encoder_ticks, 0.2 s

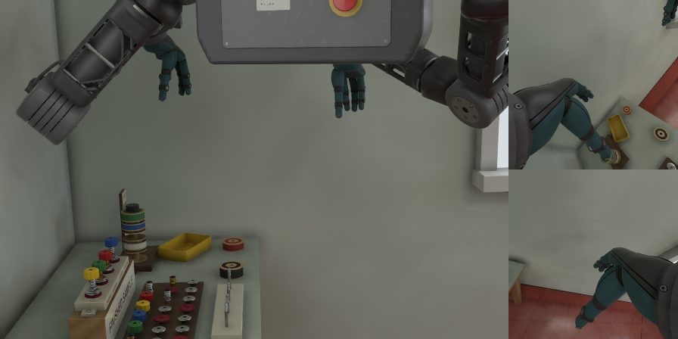R joints 42 2 -56 95 5 -96 56, 525 74 368, 0 0 -100, 100 0 0, 96, tips 15 -12 123, 21 106 124, 4 106 125, -13 107 122. L joints -23 39 37 136 51 -86 7, 379 433 419, 0 0 -100, -100 0 0, 96, tips 15 12 123, 23 -106 124, 6 -106 125, -10 -41 82. Torso joints 595. Base. Camera -1081 -275 591, 92 33 -21, 33 -94 -3
2521,2070,1410,3134,2103,951,2690,96,15,-12,123,21,106,124,4,106,125,-13,107,122,1790,2493,2472,3591,2629,1067,2128,96,15,12,123,23,-106,124,6,-106,125,-10,-41,82,595,0,0,2048

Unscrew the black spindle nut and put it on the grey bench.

2521,2070,1410,3134,2103,951,2690,96,15,-12,123,21,106,124,4,106,125,-13,107,122,1790,2493,2472,3591,2629,1067,2128,96,15,12,123,23,-106,124,5,-106,125,-10,-39,70,596,0,0,2048
